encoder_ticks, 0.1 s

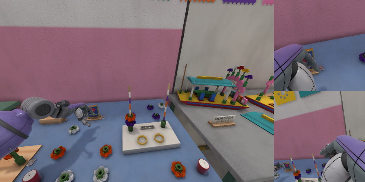R joints 127 119 -51 110 -34 72 -160, 311 -366 409, 17 76 -63, 98 -5 21, 96, tips 15 -12 123, 21 106 124, 4 106 125, -13 107 122. L joints 87 50 -44 94 69 -57 41, 637 190 92, 3 -50 -86, -100 -1 -3, 40, tips 15 -9 124, 15 -85 125, 7 -44 74, -10 -40 66. Torso joints 295. Base. Head -6 26. Camera 212 -10 448, 90 -9 -43, -10 -99 0
3489,3401,1465,3304,1665,2865,232,96,15,-12,123,21,106,124,4,106,125,-13,107,122,3037,2622,1543,3112,2829,1399,2511,40,15,-9,124,15,-85,125,7,-44,74,-10,-40,66,295,0,0,2048,1980,2341

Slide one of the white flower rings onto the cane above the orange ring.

3489,3401,1465,3304,1664,2865,231,96,15,-12,123,21,106,124,4,106,125,-13,107,122,2997,2674,1558,3112,2785,1430,2585,40,15,-9,124,15,-84,125,7,-44,74,-10,-40,66,295,0,0,2048,1980,2342
